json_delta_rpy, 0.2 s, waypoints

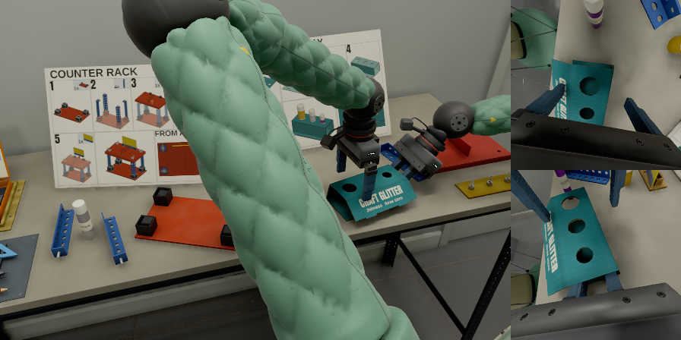R 587 -211 18, 13 67 -73, 98 -18 1, 27. L 600 -111 60, -4 1 -100, 99 -17 -4, 109. Camera 11 438 679, 72 -36 -60, -47 -88 -3

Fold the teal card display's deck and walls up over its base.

{"right": {"position": {"x": 0.3, "y": 0.3, "z": -4.0}, "rotation": {"roll": -2.8, "pitch": 1.3, "yaw": 0.0}}, "left": {"position": {"x": 5.3, "y": 0.0, "z": -18.6}, "rotation": {"roll": -0.7, "pitch": -2.4, "yaw": -0.3}, "grip": 0.98}}
